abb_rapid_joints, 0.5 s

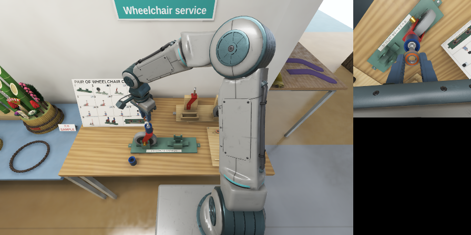R joints 0 32 50 107 -29 55 102, 440 290 260, 0 0 -100, 64 77 0, 25. Torso joints 602. Base. Head 0 51. Camera -1 150 800, 63 0 -78, 0 -100 0
MoveAbsJ [0.5,31.6,49.7,106.6,-29.0,55.4,101.9], vmax, fine, tool0;
g_MoveTo 24.9;
Set_torso [602.2];
Set_base [0.0,0.0,0.0];
Set_head [0.0,51.0];

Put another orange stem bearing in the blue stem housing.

MoveAbsJ [-2.1,34.7,46.1,108.8,-32.2,50.3,104.3], vmax, fine, tool0;
g_MoveTo 0.0;
Set_base [0.1,0.0,0.0];
